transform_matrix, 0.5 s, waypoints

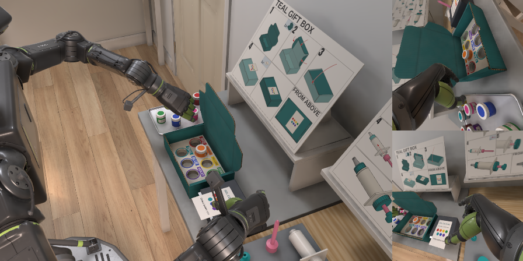R 509 -318 226, 5 74 -67, 100 -8 -1, 64, tips 15 -6 124, 16 101 125, 6 44 74, -10 40 66, -21 39 59. L 551 146 90, 50 22 -84, -42 91 -1, 25, tips 15 -19 124, 15 -74 126, 6 -44 74, -10 -40 66, -22 -39 59. Base. Camera 227 -794 951, 26 68 -68, 93 -36 -1
right matrix: 0.056 0.997 0.054 0.509 0.665 -0.077 0.743 -0.318 0.745 -0.005 -0.667 0.226; gripper: 0.064; thumb: 0.015 -0.006 0.124; index: 0.016 0.101 0.125; middle: 0.006 0.044 0.074; ring: -0.010 0.040 0.066; little: -0.021 0.039 0.059
left matrix: -0.755 -0.420 0.503 0.551 -0.358 0.907 0.221 0.146 -0.549 -0.013 -0.836 0.090; gripper: 0.025; thumb: 0.015 -0.019 0.124; index: 0.015 -0.074 0.126; middle: 0.006 -0.044 0.074; ring: -0.010 -0.040 0.066; little: -0.022 -0.039 0.059
base: 0.000 0.000 0.000

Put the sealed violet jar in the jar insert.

right matrix: 0.056 0.997 0.054 0.509 0.665 -0.078 0.743 -0.318 0.745 -0.005 -0.667 0.226; thumb: 0.015 -0.007 0.124; index: 0.016 0.100 0.125
left matrix: -0.748 -0.499 0.438 0.593 -0.432 0.867 0.249 0.272 -0.504 -0.003 -0.864 0.075; index: 0.015 -0.074 0.125; ring: -0.010 -0.041 0.065
